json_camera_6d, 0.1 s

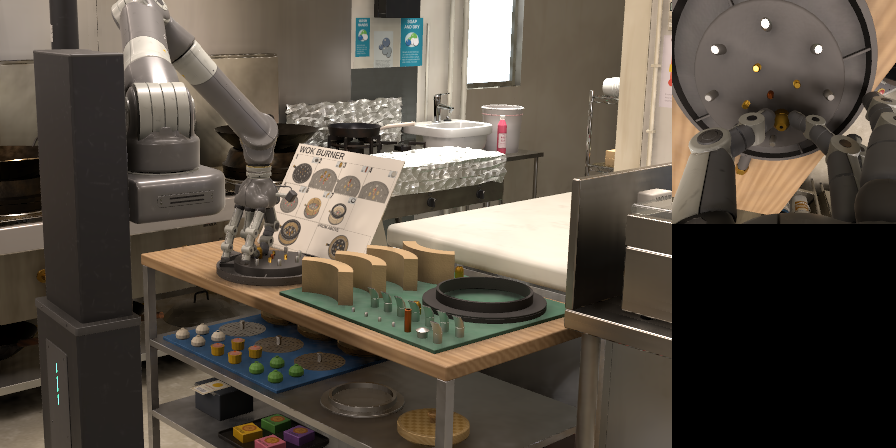R -187 59 2429, -2 98 20, -50 17 -85, 13, tips 0 -22 175, 30 98 175, 0 14 178, -30 95 176. Camera 632, 1 -98 -21
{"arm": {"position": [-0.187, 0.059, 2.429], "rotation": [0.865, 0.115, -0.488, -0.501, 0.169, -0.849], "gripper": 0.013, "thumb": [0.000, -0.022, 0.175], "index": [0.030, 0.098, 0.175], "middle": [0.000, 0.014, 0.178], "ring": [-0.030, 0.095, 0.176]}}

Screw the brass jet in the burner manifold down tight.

{"arm": {"position": [-0.186, 0.057, 2.430], "rotation": [0.866, 0.115, -0.486, -0.499, 0.174, -0.849], "gripper": 0.001, "thumb": [0.000, -0.008, 0.170], "index": [0.030, 0.096, 0.176], "middle": [0.000, -0.009, 0.166], "ring": [-0.030, 0.096, 0.176]}}
